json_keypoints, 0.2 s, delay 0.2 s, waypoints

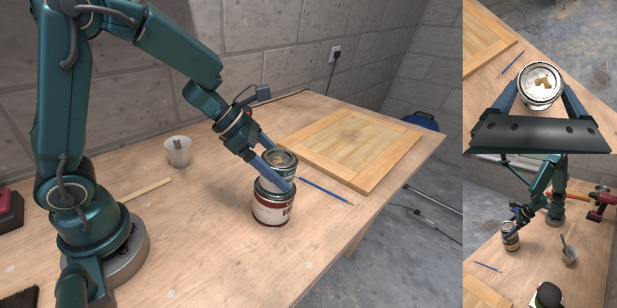R 341 -134 1015, 47 -57 -68, -77 -64 0, 70. Camera 53 -331 1302, 49 64 -59, 79 -61 0
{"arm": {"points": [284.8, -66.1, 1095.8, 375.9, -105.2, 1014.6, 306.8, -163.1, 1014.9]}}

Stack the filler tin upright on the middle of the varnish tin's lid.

{"arm": {"points": [284.9, -66.1, 1094.7, 379.7, -102.1, 1013.4, 303.0, -166.2, 1013.8]}}
